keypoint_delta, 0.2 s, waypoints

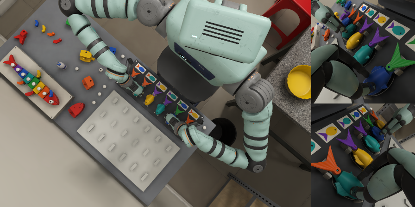R -84 992 152, -1 100 0, 73 1 -69, 7, tips 12 25 104, 13 52 105, 5 37 62. L 76 992 12, 0 100 -1, 77 0 -64, 4, tips 12 -27 104, 13 -51 105, 5 -37 61. Base. Camera 1838, 0 100 9, 100 0 0

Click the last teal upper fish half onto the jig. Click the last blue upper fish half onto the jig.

R500513500503499498497499504t501502500i500500500m500500501 L499513500500499504507500498t501495499i501504499m500500497 B499500500
